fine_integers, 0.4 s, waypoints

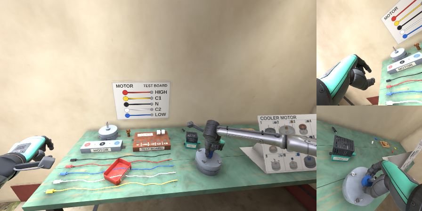R 580 -327 914, 0 0 -100, 65 -76 0, 30, tips 15 23 124, 23 67 126, 6 68 125, -10 43 56, -22 42 51. L 516 378 1030, 55 14 -82, -79 -21 -57, 9, tips 15 -29 125, 15 -63 125, 6 -44 74, -10 -40 66, -21 -39 60. Base. Camera 137 -9 1366, 92 -9 -37, -9 -100 1
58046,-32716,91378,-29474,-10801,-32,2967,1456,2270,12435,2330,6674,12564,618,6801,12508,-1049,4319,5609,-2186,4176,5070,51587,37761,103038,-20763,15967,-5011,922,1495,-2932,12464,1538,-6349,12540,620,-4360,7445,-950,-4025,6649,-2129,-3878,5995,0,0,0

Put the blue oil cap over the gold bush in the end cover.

58012,-32693,90602,-29476,-10806,-38,1427,1587,3816,12133,2237,6062,12422,600,6050,12251,-1026,4305,5595,-2144,4177,5062,51587,37768,103037,-20763,15967,-5012,942,1494,-2915,12457,1493,-6343,12550,610,-4336,7359,-953,-4033,6600,-2111,-3871,5991,-2,-3,0
